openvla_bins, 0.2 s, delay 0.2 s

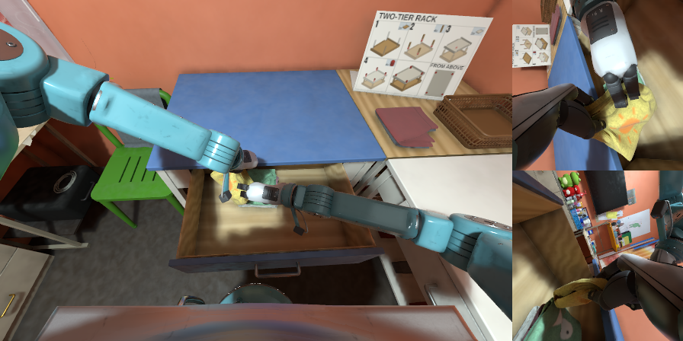R -25 68 581, -41 3 91, -88 -25 -39, 1, tips 16 41 123, 21 57 125, 4 58 124. L -64 -3 573, -43 24 87, -83 27 -49, 0, tips 14 -43 122, 23 -57 125, 3 -56 125. Base. Head 0 55. Camera 1289, 0 -57 -82

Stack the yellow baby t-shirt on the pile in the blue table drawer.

135 133 133 130 130 127 0 128 128 128 128 128 128 128 128 128 138 131 135 130 131 136 0 128 128 128 128 128 128 128 128 128 128 128 128 128 128
